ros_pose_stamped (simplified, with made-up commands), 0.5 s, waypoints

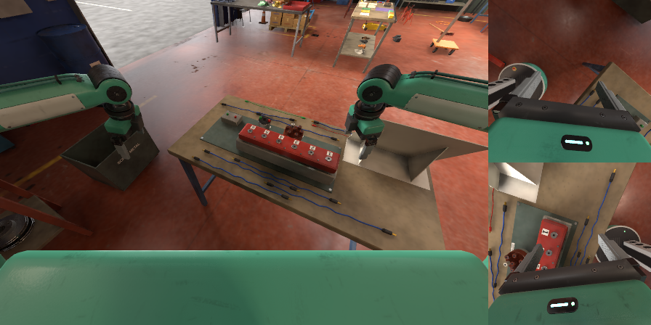R 520 -381 306, 0 -26 -97, -100 -1 0, 110. L 523 382 304, 0 26 -97, 100 -1 0, 110. Base. Head 0 53. Camera 128 0 709, 61 0 -80, 0 -100 0
right_pose: {position: {x: 0.5199, y: -0.3815, z: 0.3063}, orientation: {x: 0.704, y: -0.698, z: 0.091, w: 0.093}}
right_gripper: {position: 0.1100}
left_pose: {position: {x: 0.5231, y: 0.3824, z: 0.3040}, orientation: {x: -0.705, y: -0.697, z: -0.090, w: 0.093}}
left_gripper: {position: 0.1100}
base: {forward: 0.0000, left: 0.0000, turn_left: 0.000}
head: {pan: 0.000, tilt: 0.919}

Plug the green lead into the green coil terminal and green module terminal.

right_pose: {position: {x: 0.5209, y: -0.3815, z: 0.3058}, orientation: {x: 0.704, y: -0.698, z: 0.090, w: 0.094}}
left_pose: {position: {x: 0.5241, y: 0.3824, z: 0.3036}, orientation: {x: -0.705, y: -0.697, z: -0.090, w: 0.093}}
base: {forward: 0.1229, left: 0.0362, turn_left: -0.122}
